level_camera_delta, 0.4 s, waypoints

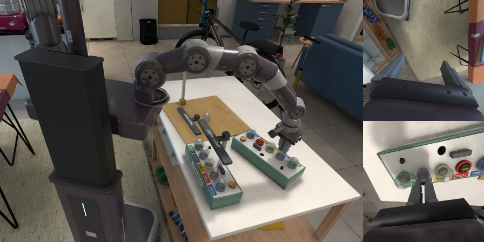R 482 685 789, 14 98 10, -59 0 81, 12. L -655 508 1197, 0 100 0, -98 0 22, 94. Base. Camera 803, 4 58 81, 100 -6 0

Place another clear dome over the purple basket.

R500500500500500500517 L500500500500500500500
